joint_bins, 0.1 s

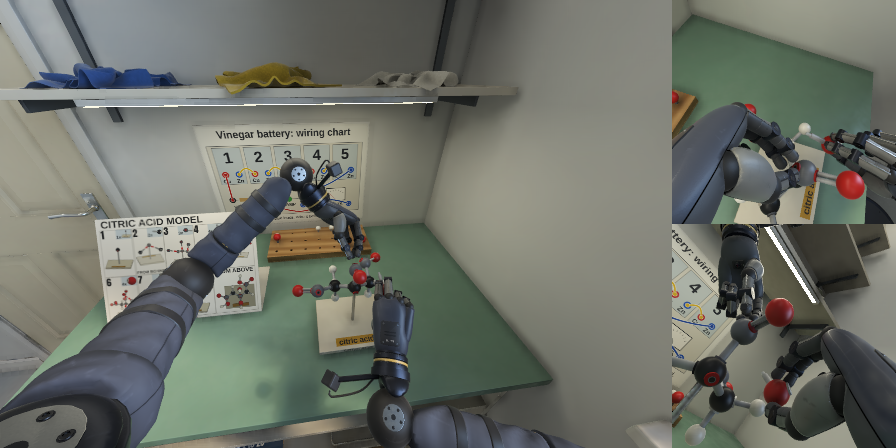R joints 49 18 -94 115 -59 -85 84, 494 60 176, 93 14 -34, 32 14 94, 23, tips 15 26 124, 24 63 125, 7 64 125, -10 43 56, -22 42 51. L joints 62 39 -36 90 92 -94 32, 528 150 239, -51 -42 -75, -84 46 31, 4, tips 15 -37 124, 23 -56 125, 6 -56 125, -10 -40 66, -22 -39 59. Torso joints 708. Base. Head 22 33. Camera 133 33 590, 78 31 -55, 37 -93 0

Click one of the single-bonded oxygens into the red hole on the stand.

122 121 119 120 115 120 119 21 128 128 128 128 128 128 128 128 128 128 128 128 128 128 128 128 128 128 128 128 128 128 10 128 128 128 128 128 128 128 128 128 128 128 128 128 128 128 129 128 128 128 128 128
